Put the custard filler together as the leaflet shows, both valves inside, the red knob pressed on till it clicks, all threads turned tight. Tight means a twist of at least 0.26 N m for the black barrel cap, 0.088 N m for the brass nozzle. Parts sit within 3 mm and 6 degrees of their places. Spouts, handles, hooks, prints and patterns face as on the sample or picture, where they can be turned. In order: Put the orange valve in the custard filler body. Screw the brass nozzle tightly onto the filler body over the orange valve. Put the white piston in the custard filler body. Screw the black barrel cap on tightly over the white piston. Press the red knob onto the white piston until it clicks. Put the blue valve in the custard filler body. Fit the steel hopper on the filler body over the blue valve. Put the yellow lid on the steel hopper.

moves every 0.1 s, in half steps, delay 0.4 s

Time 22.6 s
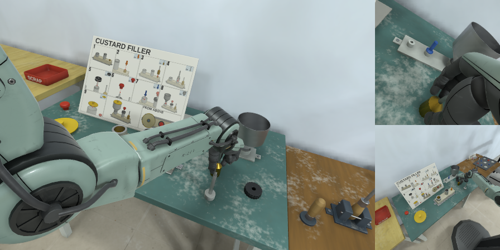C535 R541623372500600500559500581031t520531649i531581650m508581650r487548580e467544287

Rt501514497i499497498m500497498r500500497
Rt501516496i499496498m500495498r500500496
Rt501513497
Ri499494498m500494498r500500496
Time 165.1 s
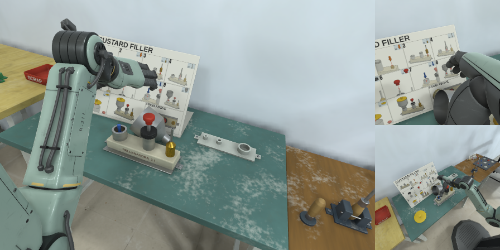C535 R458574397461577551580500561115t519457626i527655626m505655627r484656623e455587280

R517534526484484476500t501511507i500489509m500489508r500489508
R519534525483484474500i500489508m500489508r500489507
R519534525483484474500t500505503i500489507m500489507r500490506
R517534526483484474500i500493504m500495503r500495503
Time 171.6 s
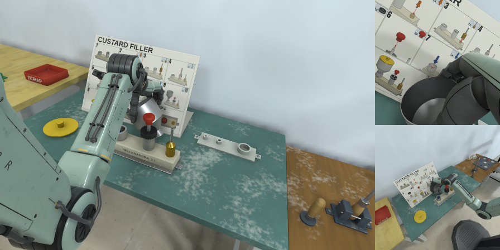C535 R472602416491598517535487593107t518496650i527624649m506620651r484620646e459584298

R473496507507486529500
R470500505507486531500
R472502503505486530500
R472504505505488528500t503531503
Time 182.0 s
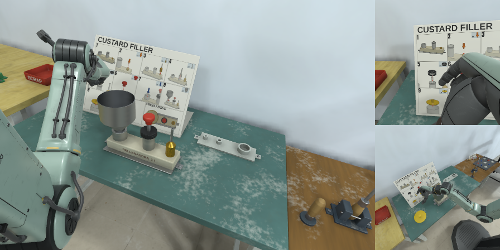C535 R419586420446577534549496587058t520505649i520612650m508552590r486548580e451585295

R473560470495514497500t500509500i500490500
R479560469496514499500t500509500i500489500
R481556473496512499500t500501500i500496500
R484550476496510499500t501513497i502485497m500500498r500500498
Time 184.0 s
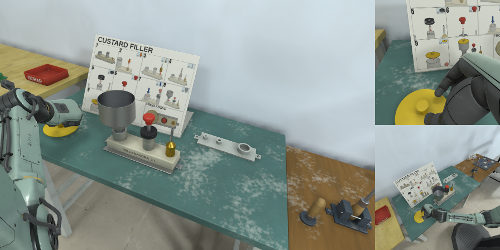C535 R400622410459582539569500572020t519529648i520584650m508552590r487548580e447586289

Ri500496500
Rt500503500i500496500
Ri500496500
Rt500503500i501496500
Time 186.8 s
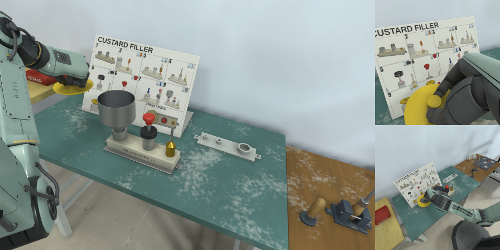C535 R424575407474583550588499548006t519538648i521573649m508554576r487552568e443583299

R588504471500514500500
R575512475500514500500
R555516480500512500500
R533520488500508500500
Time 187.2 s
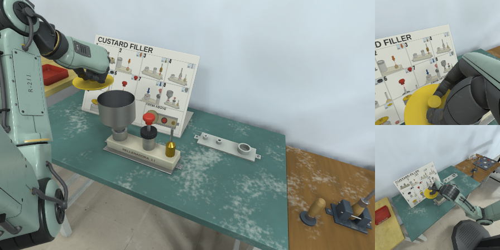C535 R444570400480583553593500536007t519538648i521573649m508554576r487552568e447584297

R513522496500506498500
R504514499
hold
hold
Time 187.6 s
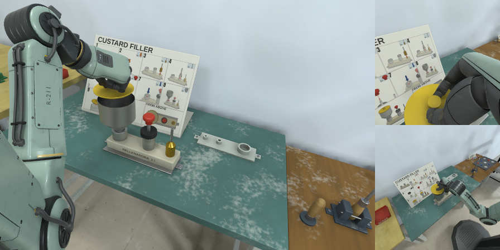C535 R456573396483582554596501528007t519538648i521573649m508554576r487552568e451586291

Rt502510498r500500499
R498502498501500504500
R498506498501500506500
R500508498
R500508500
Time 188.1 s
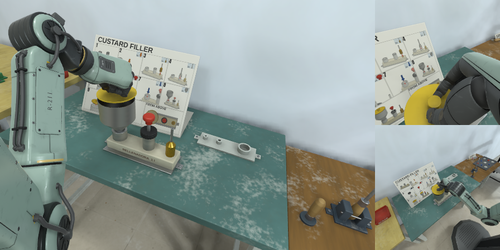C535 R457575396485583554596500527007t519538648i521573649m508554576r487552568e451586289

R500508500
R500510500
R500510500
R500508498
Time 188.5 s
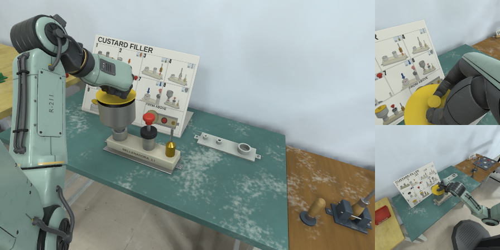C535 R457577396483582555596502527007t520538648i521574649m508554576r487551567e452586288

hold
R500502500
hold
hold
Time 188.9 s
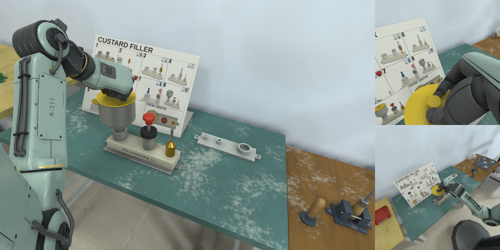C535 R457579396483582555596502527007t520538648i521574649m508554576r487551567e452586287

Rt501507498i501493498
Rt500502499i500498499
Rt500499500i500501500
R500498500
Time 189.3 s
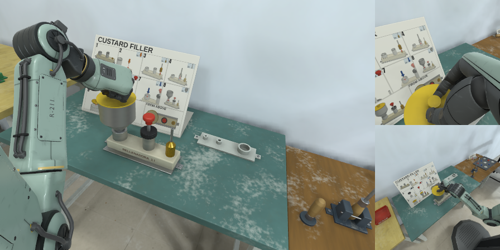C535 R457579396483582555596502527008t520537648i521575650m508554576r487551567e452586286

R500498500500498500500t500499500
R500496500t500499500i500501500
R501488494t500497500i499503500
R504476489t500494500i499506500m500499503r500499504
R503462493502502498500t500493500i499507500m500500505r500498506
R502452500t500496500i499504500m500497507r500499506
R500438500t500499500i500501500m500499508r500499507
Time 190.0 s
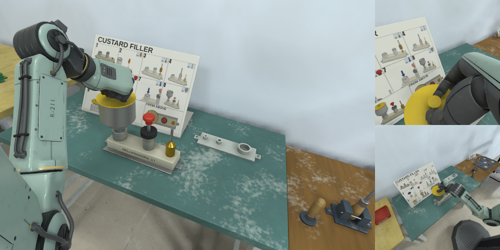C535 R457578396482582554596502528011t520535648i521577650m508554576r487551567e452586286

R501430496m500501505r500499506
R502438489m500502504r500499505
R502454487498500502500m500500503
R503474491m500500503
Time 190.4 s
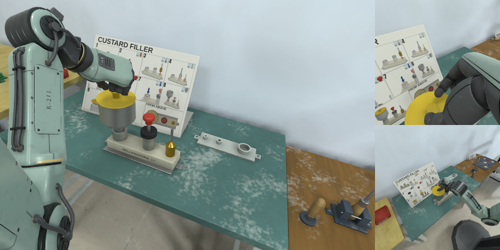C535 R457569395484582555596501527020t519529648i520584650m508551582r487550573e450585294

hold
hold
hold
hold
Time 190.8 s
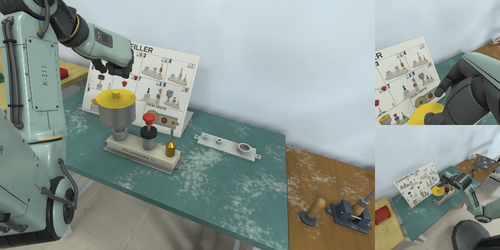C535 R458558393483582555596502527020t519529648i520583650m508552587r487549579e449583301

hold
hold
hold
hold
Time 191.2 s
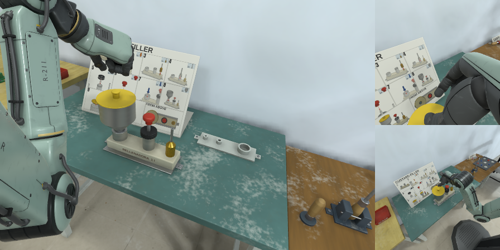C535 R458557392483582555596502527020t519529648i520583650m508553589r487549580e449583302

hold
hold
hold
hold
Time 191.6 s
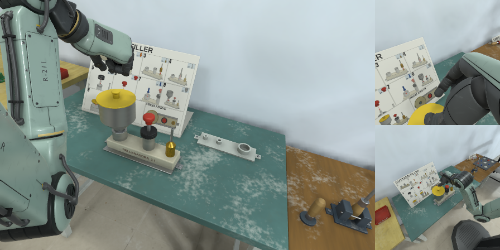C535 R458557392483582555596502527020t519529648i520583650m508553589r487549580e449583302

done
